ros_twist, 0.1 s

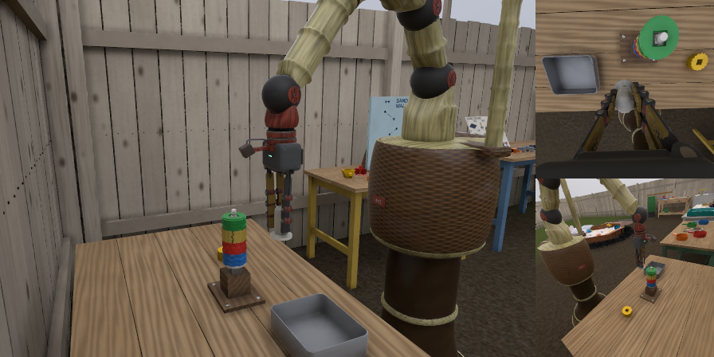R 631 224 188, -1 0 -100, 10 -99 0, 30. Camera 937 979 474, -33 -92 -22, -94 34 0

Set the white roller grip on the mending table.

twist: {linear: {x: -0.077, y: 0.040, z: -0.199}, angular: {x: 0.02, y: -0.03, z: 0.12}}
gripper: {position: 0.019}
